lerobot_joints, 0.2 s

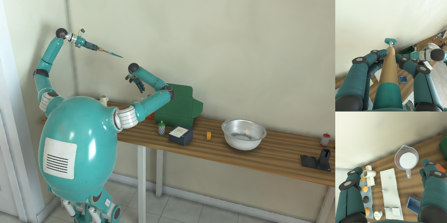R joints 105 50 -56 99 -115 78 -1, 621 -30 249, 62 27 -73, -13 -89 -43, 126, tips 0 -75 145, 12 74 147, -12 74 147. L joints 97 72 -12 93 -84 84 -70, 547 215 503, 65 -61 -46, -59 -78 21, 11, tips 0 15 145, 12 -14 146, -12 -13 146. Torso joints 433. Base. Camera -1167 -846 1027, 85 27 -45, 32 -95 3
{"right_j1.pos": 104.9, "right_j2.pos": 50.1, "right_j3.pos": -56.0, "right_j4.pos": 98.9, "right_j5.pos": -115.1, "right_j6.pos": 77.9, "right_j7.pos": -1.4, "right_grip.pos": 100, "right_thumb_x.pos": 0.0, "right_thumb_y.pos": -74.9, "right_thumb_z.pos": 145.3, "right_index_x.pos": 11.5, "right_index_y.pos": 74.4, "right_index_z.pos": 146.7, "right_middle_x.pos": -11.5, "right_middle_y.pos": 73.8, "right_middle_z.pos": 146.6, "left_j1.pos": 97.2, "left_j2.pos": 72.4, "left_j3.pos": -12.1, "left_j4.pos": 93.2, "left_j5.pos": -84.4, "left_j6.pos": 84.4, "left_j7.pos": -69.7, "left_grip.pos": 9, "left_thumb_x.pos": 0.0, "left_thumb_y.pos": 14.5, "left_thumb_z.pos": 144.6, "left_index_x.pos": 11.5, "left_index_y.pos": -14.3, "left_index_z.pos": 146.3, "left_middle_x.pos": -11.5, "left_middle_y.pos": -12.8, "left_middle_z.pos": 145.7, "t1.pos": 432.6, "forward.pos": 0.0, "left.pos": 0.0, "turn_left.pos": 0.0}

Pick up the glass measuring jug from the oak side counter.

{"right_j1.pos": 106.7, "right_j2.pos": 46.3, "right_j3.pos": -61.7, "right_j4.pos": 100.3, "right_j5.pos": -122.3, "right_j6.pos": 82.1, "right_j7.pos": 0.7, "right_grip.pos": 100, "right_thumb_x.pos": 0.0, "right_thumb_y.pos": -75.2, "right_thumb_z.pos": 145.6, "right_index_x.pos": 11.5, "right_index_y.pos": 73.5, "right_index_z.pos": 146.7, "right_middle_x.pos": -11.5, "right_middle_y.pos": 74.0, "right_middle_z.pos": 146.1, "left_j1.pos": 97.2, "left_j2.pos": 72.4, "left_j3.pos": -12.1, "left_j4.pos": 93.3, "left_j5.pos": -84.4, "left_j6.pos": 84.3, "left_j7.pos": -69.6, "left_grip.pos": 0, "left_thumb_x.pos": 0.0, "left_thumb_y.pos": -16.8, "left_thumb_z.pos": 125.6, "left_index_x.pos": 11.5, "left_index_y.pos": 13.0, "left_index_z.pos": 131.8, "left_middle_x.pos": -11.5, "left_middle_y.pos": 9.9, "left_middle_z.pos": 134.8, "t1.pos": 432.7, "forward.pos": -0.1, "left.pos": -0.1, "turn_left.pos": 0.0}
